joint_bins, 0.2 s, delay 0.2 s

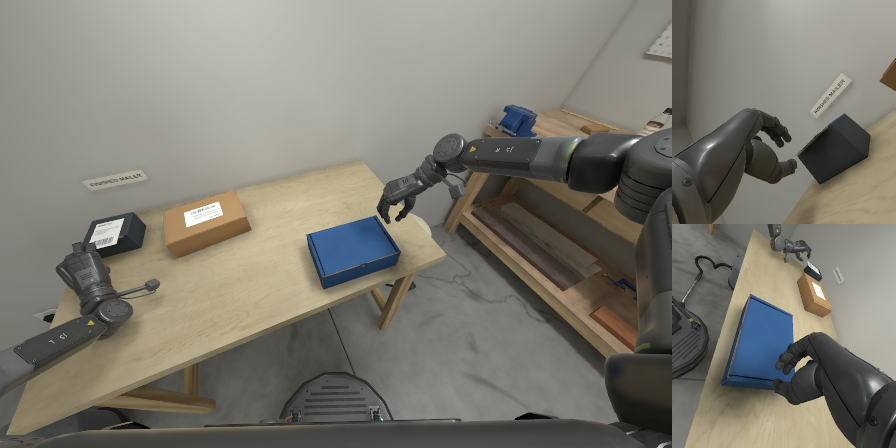R joints 104 38 -126 77 -31 52 101, 511 -172 1013, 0 0 -100, 2 100 0, 13, tips 15 33 124, 24 61 126, 7 61 126, -10 40 66, -21 39 60. L joints 11 68 -52 74 -59 -69 137, 440 678 948, 61 69 -38, -39 -15 -91, 26, tips 15 -26 125, 23 -68 125, 6 -67 125, -10 -41 66, -21 -39 60. Torso joints 389. Base. Head -1 48. Camera 71 0 1479, 67 -1 -74, -2 -100 0

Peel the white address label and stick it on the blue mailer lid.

128 128 128 128 128 128 128 36 128 128 128 128 128 128 128 128 128 128 128 128 128 128 128 138 120 128 113 122 137 131 70 128 128 128 128 128 128 128 128 128 128 128 128 128 128 128 128 128 128 128 128 128
